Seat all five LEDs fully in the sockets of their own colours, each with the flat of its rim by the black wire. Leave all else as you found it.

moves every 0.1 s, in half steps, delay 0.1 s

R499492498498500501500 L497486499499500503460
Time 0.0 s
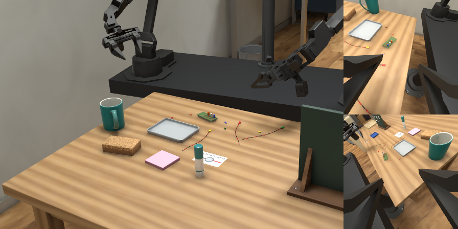C526 R457654703542559431414503450066 L564668647431563536551508585066

R507498484504494505500 L492490497493510503460
R520510464513482510500 L486498492483524500460
R539526435525468520500 L477510485466546496478
R560542410535452529500 L470524477454564492500
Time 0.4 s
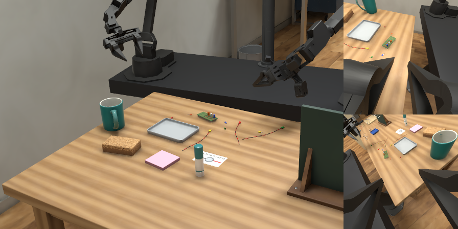C526 R459656701544563436416503446066 L563669646434565537557511581015

R574556392540446542500 L465532475444578488500
R583564382540444553460 L461536472440584485500
R582564385528454566460 L459536473435584482500
R574554392511468577460 L459536473429580483500
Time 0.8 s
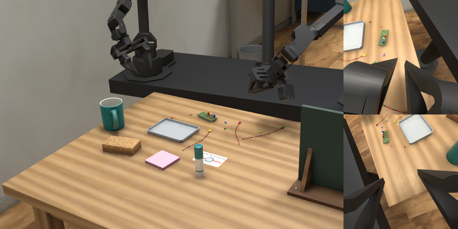C526 R469665685541584464432501426046 L559675643455581539585524547014

R575552394499468575470 L458534474423574485500
R579554388500458560500 L456532474418566489500
R579564388511452545500 L455532479428566487500
R572570397522456539500 L458536480445568480500
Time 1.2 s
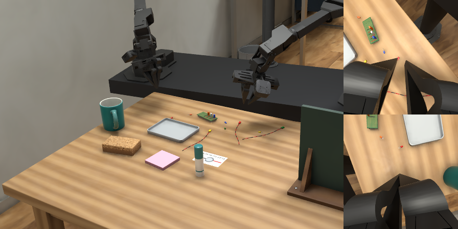C526 R480675670513596474451484415000 L554682638476596517597524500014

R557566416522466534500 L463538482463560476500
R544556436515476528500 L471540486475548473500
R528538457508486521500 L479530489484530481500
R516516475502492512500 L483514496
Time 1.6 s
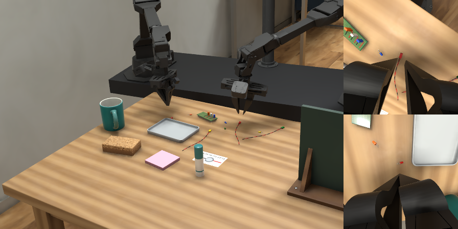C526 R488687658499599487469488406000 L550690636492600502594508466014

L489500498494508496500
R505490490
hold
hold
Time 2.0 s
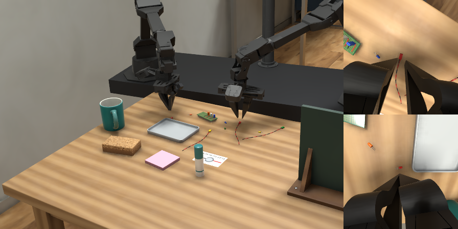C526 R489689656496599489472488405000 L549693636497600499593502462014

hold
R503490492498484501516 L492500501
R501492491501466502500 L492514501498502501500
R500496489502442506500 L490522502
R501498487504426505500 L493524503
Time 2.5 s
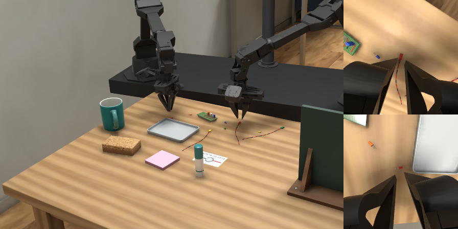C526 R489690656496599489479489403016 L549693635497600499592502462014

R501498485505416507500 L493512503499502503500
R502498484505410507500 L494504502
R502498484504408505500 L496498501499502503500
R502498484506406504500
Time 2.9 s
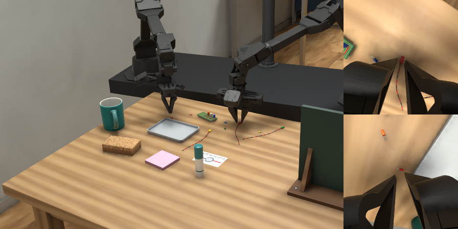C526 R490691655496600492523493403016 L548697636498600499592502461014

R502498484505408502500
R502498484505410502500
R501496487503416503500
R501496487503426501500
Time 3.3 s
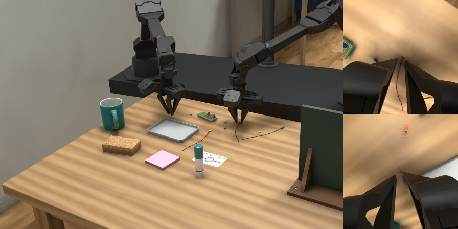C526 R490693654497600495570498428016 L548697636498600499592502461014

R502494489501440502500
R502492489500456500500
R500490489499474498500
hold
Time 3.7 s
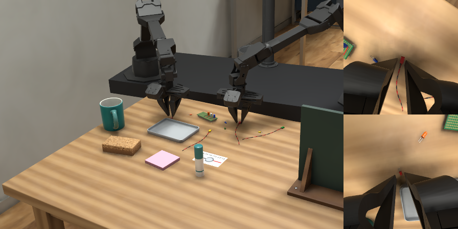C526 R490694653498600497591501459016 L548697636498600499592502461014

R499488492497496499500
R499486492
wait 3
R501496491497498499500 L497498503501500502500
R500504494497496499500 L497500503501498502500
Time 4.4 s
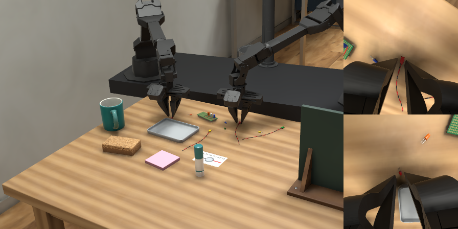C526 R490695653498600498593501464016 L548697636498600499592502461014

R500508494 L499502503
R502504493 L499502503
R500502496
hold
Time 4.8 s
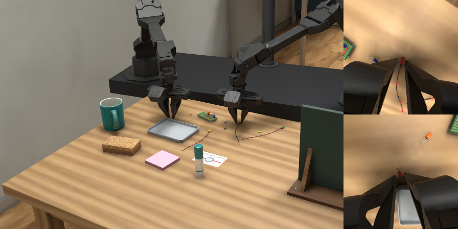C526 R491696653498600497594501465016 L548698636497600499592502462015

R499498498
L499502503500498500485
hold
hold
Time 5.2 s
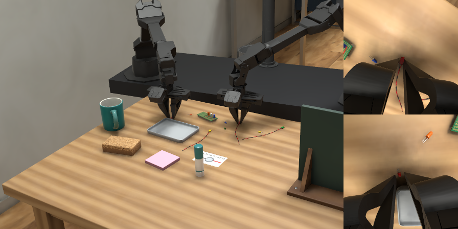C526 R491697653498600497594501465016 L548698635498600499592502462005

hold
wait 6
R503456492492488501500 L494486500500500504500
R506422489486472501500 L489472500498500507500
R509418490482446505500 L489468498
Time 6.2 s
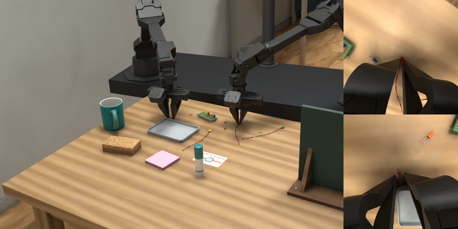C526 R490697653498600497595501467016 L548698636498600499593502462005

R512420491481422507484
R510430492480408510500
R509444496483400511500 L489468498
R507448497484398513500
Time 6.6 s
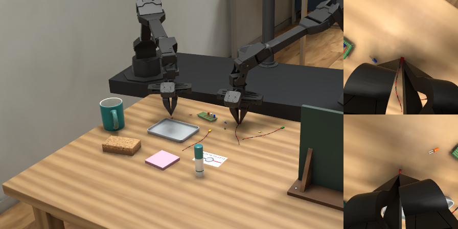C526 R491693653496600493600505508000 L548698636498600499593501462005

R507448497484398515500
R509448496482398515500
R509450496485400517500 L489468498
R509450496485406517500
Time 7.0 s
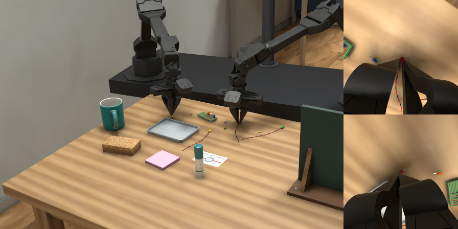C526 R492693653493599486574514566000 L548698636498600499593502462005

R507450497486416514500
R507450497485432512500
R507448495486450508500
R506450493487468505500
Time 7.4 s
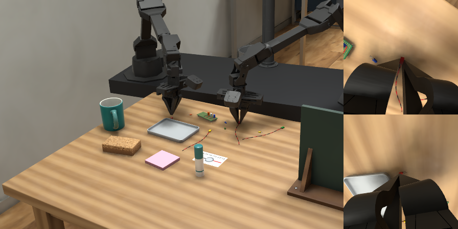C526 R492693654492598483542519589000 L548698636498600499593502462005

hold
hold
hold
hold
